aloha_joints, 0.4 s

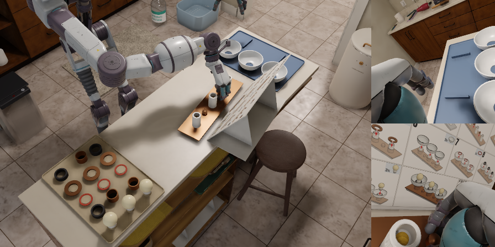R joints 94 -5 -88 79 36 -95 97, 711 291 42, -1 1 -100, 96 -27 -1, 18, tips 20 39 153, 33 77 154, 8 78 154. L joints 116 119 -93 137 56 -76 67, 382 614 193, 0 0 -100, -70 -71 0, 119, tips 22 14 152, 34 -130 153, 9 -130 155. Torso joints 489. Camera 1557 -551 1267, -50 38 -78, 60 80 0
[2.032, 2.084, -1.622, 2.394, 0.973, -1.327, 1.164, 1.00, 0.022, 0.014, 0.152, 0.034, -0.130, 0.153, 0.009, -0.130, 0.155, 1.644, -0.082, -1.528, 1.374, 0.630, -1.658, 1.696, 0.15, 0.020, 0.039, 0.153, 0.033, 0.077, 0.154, 0.008, 0.078, 0.154, 0.489]

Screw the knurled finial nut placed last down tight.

[2.032, 2.086, -1.625, 2.390, 0.974, -1.321, 1.161, 1.00, 0.022, 0.014, 0.152, 0.033, -0.130, 0.153, 0.009, -0.130, 0.155, 1.696, 0.084, -1.580, 1.495, 0.782, -1.148, 1.036, 0.17, 0.021, 0.039, 0.152, 0.033, 0.079, 0.154, 0.008, 0.078, 0.153, 0.490]
